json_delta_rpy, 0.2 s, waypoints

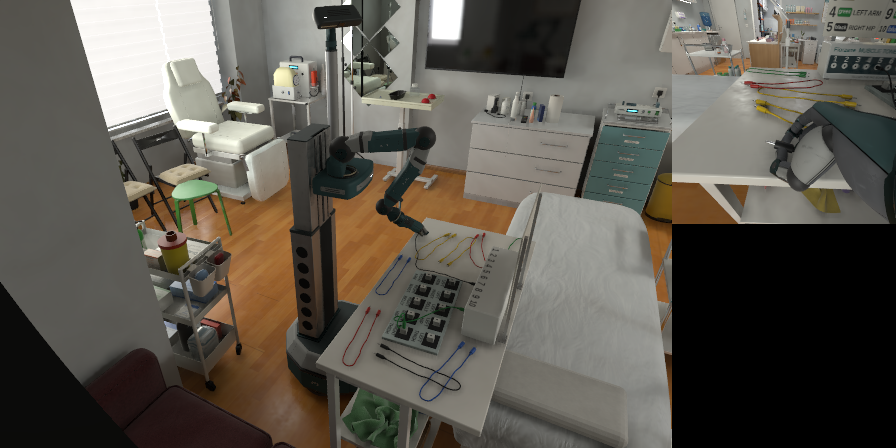R 394 141 861, 24 58 -78, 92 -38 0, 0, tips 18 35 105, 19 58 107, 6 43 64. Base. Camera 770 -1611 1915, -37 79 -49, 91 41 -3

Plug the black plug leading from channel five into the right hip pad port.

{"arm": {"position": {"x": -0.3, "y": -0.1, "z": 16.0}, "rotation": {"roll": 0.1, "pitch": 0.0, "yaw": 0.0}, "thumb": {"thumb_x": 0.1, "thumb_y": 5.0, "thumb_z": -2.1}, "index": {"index_x": 0.7, "index_y": -4.3, "index_z": -1.9}, "middle": {"middle_x": 0.0, "middle_y": 0.4, "middle_z": -0.6}}}
